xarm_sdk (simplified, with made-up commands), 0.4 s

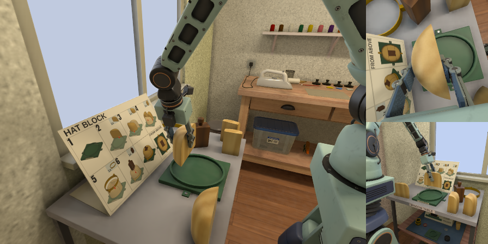R 493 -100 141, 1 -40 -92, -100 -4 1, 56. Base. Camera 249 442 496, 36 -83 -43, -91 -41 2
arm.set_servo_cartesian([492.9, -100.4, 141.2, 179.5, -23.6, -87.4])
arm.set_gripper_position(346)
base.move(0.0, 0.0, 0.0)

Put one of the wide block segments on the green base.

arm.set_servo_cartesian([494.0, -103.6, 136.0, 179.7, -24.0, -87.3])
arm.set_gripper_position(295)
base.move(-0.1, 0.0, 0.0)
